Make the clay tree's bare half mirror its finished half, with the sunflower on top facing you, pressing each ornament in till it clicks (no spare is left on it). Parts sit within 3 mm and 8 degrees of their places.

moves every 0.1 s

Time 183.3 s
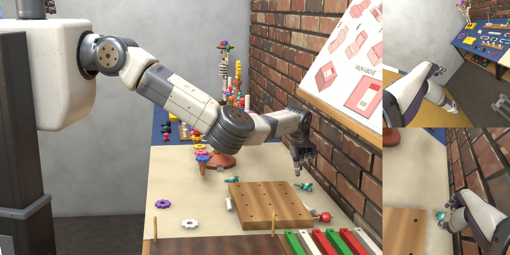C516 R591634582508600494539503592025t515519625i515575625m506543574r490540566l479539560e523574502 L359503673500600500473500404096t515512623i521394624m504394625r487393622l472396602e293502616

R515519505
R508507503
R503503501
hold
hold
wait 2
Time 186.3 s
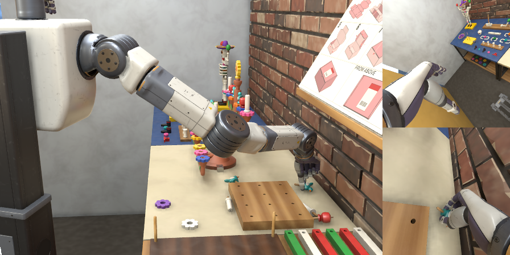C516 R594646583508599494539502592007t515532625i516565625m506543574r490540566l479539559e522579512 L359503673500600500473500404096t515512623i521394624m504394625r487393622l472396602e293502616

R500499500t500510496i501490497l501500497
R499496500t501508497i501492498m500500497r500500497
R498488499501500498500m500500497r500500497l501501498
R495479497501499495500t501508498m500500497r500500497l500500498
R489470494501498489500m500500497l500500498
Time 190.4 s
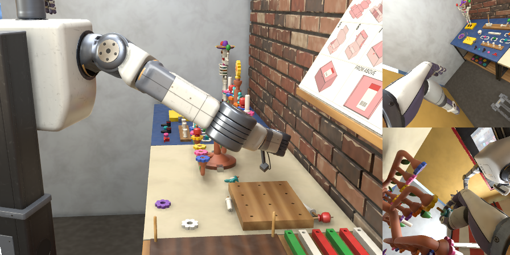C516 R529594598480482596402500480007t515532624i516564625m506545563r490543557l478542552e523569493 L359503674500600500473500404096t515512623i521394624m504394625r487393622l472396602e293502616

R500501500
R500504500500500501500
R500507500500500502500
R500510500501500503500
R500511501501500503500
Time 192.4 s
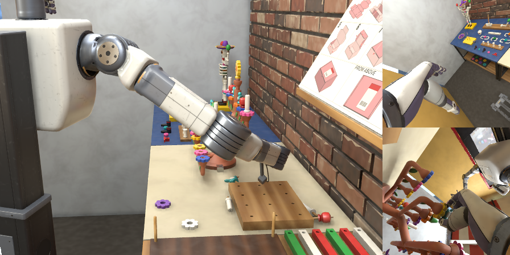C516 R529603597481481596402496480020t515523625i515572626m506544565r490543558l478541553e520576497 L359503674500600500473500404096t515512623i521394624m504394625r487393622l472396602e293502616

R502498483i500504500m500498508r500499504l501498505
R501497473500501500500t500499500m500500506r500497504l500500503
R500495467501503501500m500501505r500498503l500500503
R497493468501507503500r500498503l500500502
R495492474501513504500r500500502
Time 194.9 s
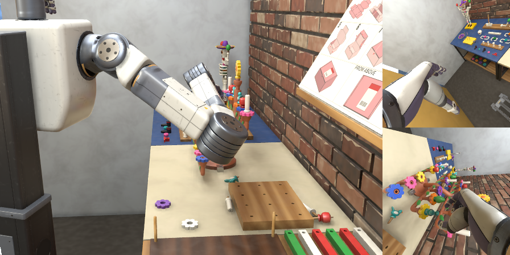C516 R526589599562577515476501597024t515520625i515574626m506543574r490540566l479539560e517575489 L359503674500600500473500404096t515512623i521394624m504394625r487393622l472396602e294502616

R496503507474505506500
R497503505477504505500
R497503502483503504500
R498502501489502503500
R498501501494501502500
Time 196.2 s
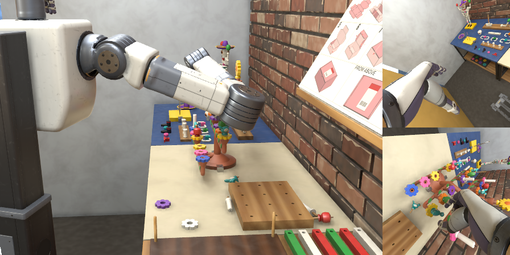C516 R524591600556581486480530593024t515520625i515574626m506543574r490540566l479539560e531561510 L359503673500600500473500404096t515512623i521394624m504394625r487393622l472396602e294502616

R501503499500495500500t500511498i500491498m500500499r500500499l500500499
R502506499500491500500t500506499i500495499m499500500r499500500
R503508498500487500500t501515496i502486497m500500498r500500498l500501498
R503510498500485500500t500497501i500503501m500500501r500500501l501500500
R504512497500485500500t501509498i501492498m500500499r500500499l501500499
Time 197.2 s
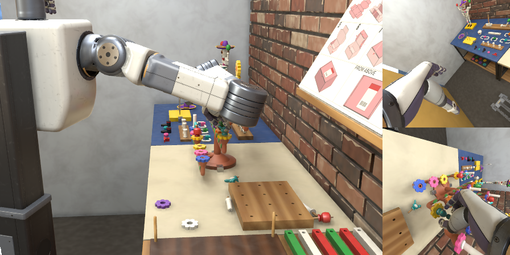C516 R527599599558581502455530584018t515524624i515570625m506543575r490540566l479539560e531556500 L359503674500600500473500404096t515512623i521394624m504394625r487393622l472396602e294502616

hold
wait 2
R500501500t500505500i500495500
hold
Rt500505500i500495500
Rt500504500i500495500
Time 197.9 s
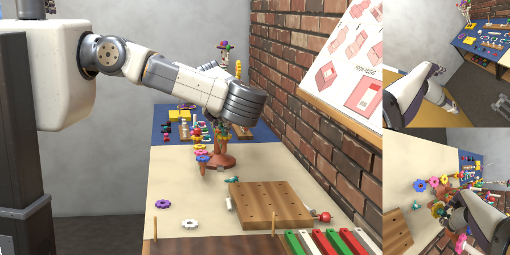C516 R527600599558581502455530584011t515528624i515565625m506543575r490540566l479539560e530557500 L359503674500600500473500404096t515512623i521394624m504394625r487393622l472396602e294502616

Rt500504500i500495500
Ri501495500
Rt500504500i500499500
Ri501495498
R501500500500498500500t501509497i502489496m500500497r500500498l500500498
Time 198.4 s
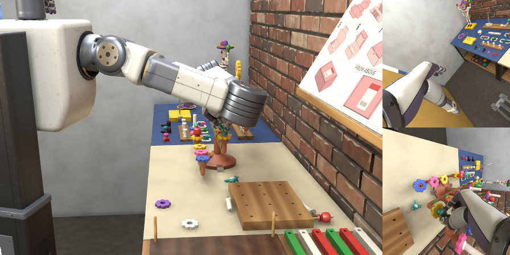C516 R527600599558581502455530584007t515531625i515562625m506543575r490540566l479539560e530557500 L359503674500600500473500404096t515512623i521394624m504394625r487393622l472396602e294502616

R501500500500495500500t502515495i503483494r500500497l501500497
R501500498500488500500t502516494i503483494m500500497
R500500497500480500500m500500497r500500497l501501497
R501500496499472500500m500500497r500500497
R501500496499466500500m500500497l500500498
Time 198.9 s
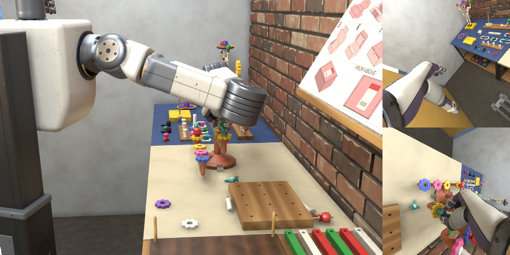C516 R527600599555581519432531567005t515532624i516561625m506544570r490540561l479540555e530555496 L359503674500600500473500404096t515512623i521394624m504394625r487393622l472396602e294502616

R502500496500464500500m500500497r500500497l500500498
R503500496500463501500
R503500497500466501500m500500497r500501497l500501498
R503500498500470500500
R503500498500478500500m500500497r500501498l500501498
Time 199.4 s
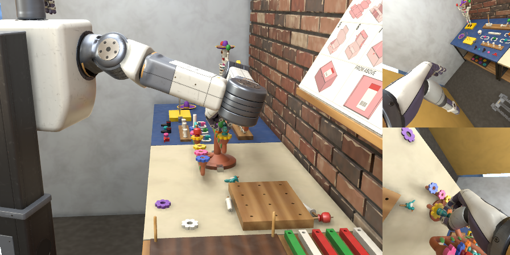C516 R528600598536581545407530521005t515532624i516561625m507544566r490541558l479541553e529554494 L359503674500600500473500404096t515512623i521394624m504394625r487393622l472396602e294502616

R502500499500486500500
R501500499500493499500
R501501499500497499500m500501498r499501499l500501499
hold
hold
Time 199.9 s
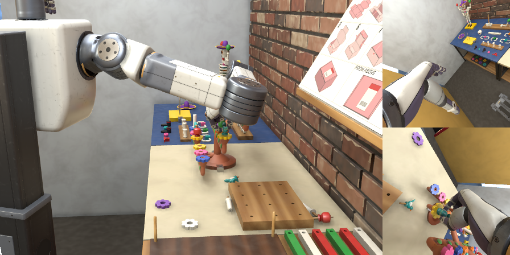C516 R528600598532581549405530512005t515532624i516561625m507545563r490542556l478542551e530554495 L359503674500600500473500404096t515512623i521394624m504394625r487393622l472396602e294502616

R501500500499500500500t502515495r500502499
hold
hold
R501501500500501500500t503519493i503479492m500500501
R500501500500503499500t504531486i505468484r500500501l501500501
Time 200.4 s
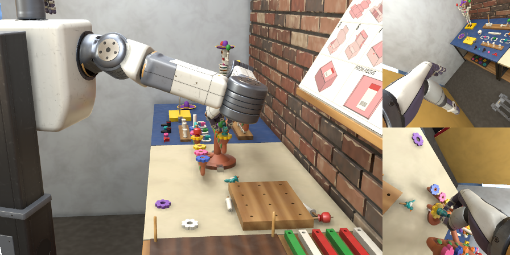C516 R528600598532582548405530512005t515533624i517561625m507545563r490543556l478542551e530553495 L359503674500600500473500404096t515512623i521394624m504394625r487393622l472396602e294502616

R500502501500505499500t505536482i506463480
R500504501499506499500i506463480
R500508501499507500500t506536482i507464480r500500499
R500511501500508500500m500500499l500500499
R500513501500507500500
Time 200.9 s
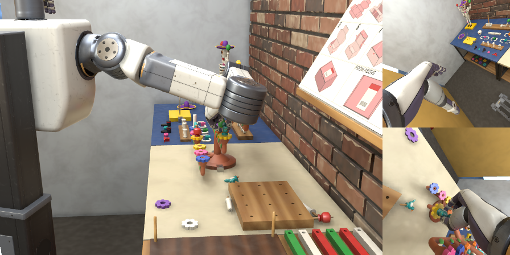C516 R527600599538581545408531522005t513532624i516559625m507545563r490543556l478542551e530553495 L359503673500600500473500404096t515512623i521394624m504394625r487393622l472396602e294502616

R501514501499505500500
Rt506538481
hold
hold
R504508500499498501500
R504505500499495501500
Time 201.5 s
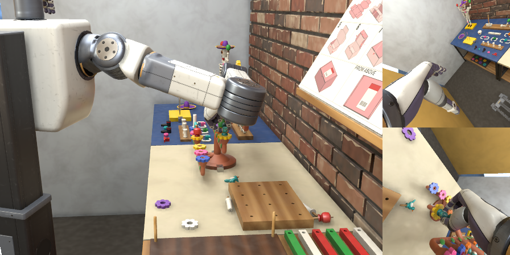C516 R527601598539580544408532524005t512531624i516558624m507545562r490543556l478542551e529554494 L359503673500600500473500404096t515512623i521394624m504394625r487393622l472396602e294503616

R504501500498493501500
R503499501499493501500
R503499501499495500500
hold
Rt505537482i508465479
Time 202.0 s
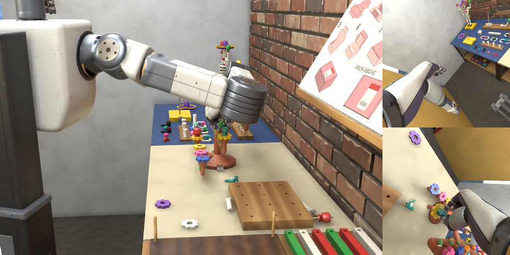C516 R527600598535582546406531515005t514532623i516559625m507545562r490543556l478542551e530553495 L359503673500600500473500404096t515512623i521394624m504394625r487393622l472396602e294502616

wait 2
Rt503528489i506472486
R502500500500500500500t501510497i502490496
Rt500499500i500501500
R501498499t500497500i500503500
R499492498t500495500i500504500
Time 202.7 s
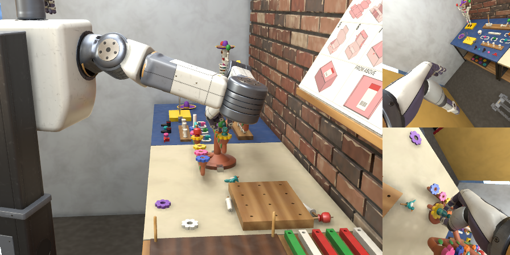C516 R528600598535582546406531515009t514530624i516563625m507545562r490543556l478542551e530553495 L359503674500600500473500404096t515512623i521394624m504394625r487393622l472396602e294502616

R496485495t500486500i499514500m500499505r500498504l500498504
R493479488t500488501i499515500m500499504r500499504l500499503
R493479480501502501500i500510500m500498508r500498507l501498506
R498487472502507505500i500502500m500500506l500499503
R506499466502512508500t501500500m500500506r500500504l500500503
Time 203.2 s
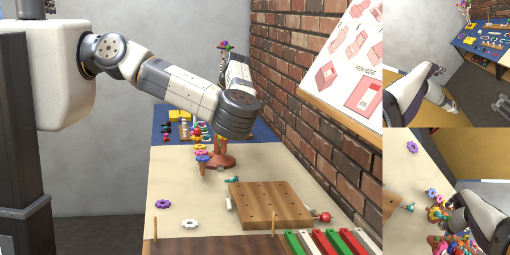C516 R526592590534582546406527521027t514517624i515576625m507543571r490541563l478540556e525561489 L359503674500600500473500404096t515512623i521394624m504394625r487393622l472396602e294502616

R515512464502518512500m500501504r500500502l500500502
R523520464503522514500r500500502
R529526465503525516500e464526473
R534528464502526517500r500500502l501500501e468520478
R538529464500526517500
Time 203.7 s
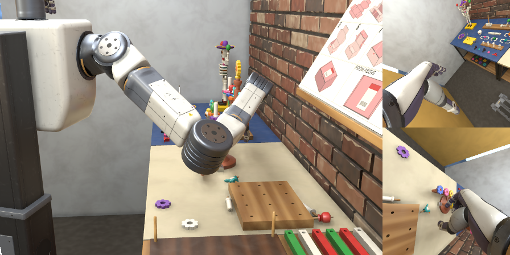C516 R538602571528588538418502557026t515518624i515575625m507544574r490541566l479540558e508576476 L359503673500600500473500404096t515512623i521394624m504394625r487393622l472396602e294502616

R541530463499526517500l500500501
R542529464498526516500l500499501
R544529464497526515500r500499500
R545527465496526514500
R545526466494526513500
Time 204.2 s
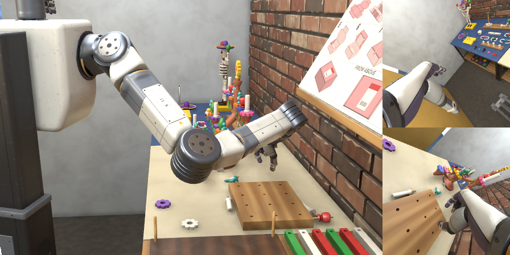C516 R558617553517596524451487586026t515518624i515575625m507544574r490540566l479539560e501580474 L359503673500600500473500404096t515512623i521394624m504394625r487393622l472396602e294502616

R544524468493526512500
R544523469492527512500
R543521471492527511500e513491506
R543519472492528510500e515489507
R541518474492526508500e516489509
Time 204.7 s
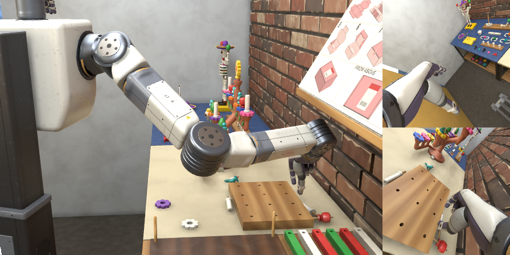C516 R579628537504600507497493600026t515518624i515575625m507544574r490540566l479539560e507577477 L359503673500600500473500404096t515512623i521394624m504394625r487393622l472396602e294502616

R540517475493523507500
R539516476494517505500
R537516477496511503500
R528512483498506500500
R518508489
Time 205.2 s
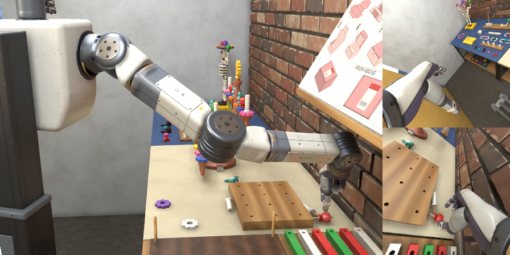C516 R594635527497600501519500598026t515518624i515575625m507544574r490540566l479539560e516573486 L359503674500600500473500404096t515512623i521394624m504394625r487393622l472396602e293502616

R509504495499500499500
R504501498
hold
R500500500
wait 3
R500503500
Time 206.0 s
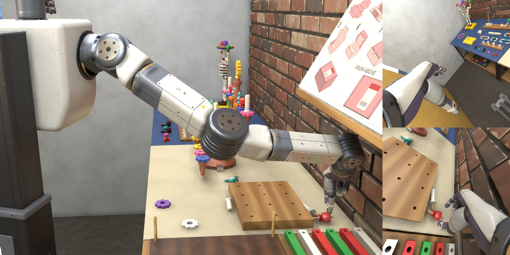C516 R597636525498600500519500598026t515518624i515575625m507544574r490540566l479539560e518572488 L359503673500600500473500404096t515512623i521394624m504394625r487393622l472396602e293502616

R500506500
R500512500
R500515499
R500517499
R500515500
